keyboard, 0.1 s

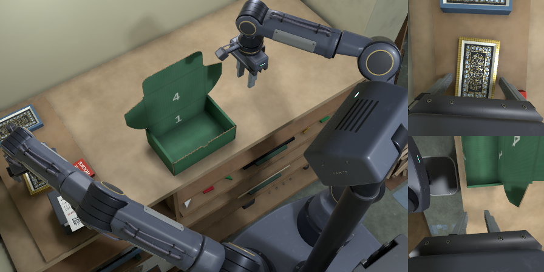R 113 1005 861, 0 100 0, -58 0 81, 38. L -501 1199 676, -13 97 22, 86 0 50, 110. Base. Camera 1239, -1 83 55, 100 1 0

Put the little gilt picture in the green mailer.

L> f4
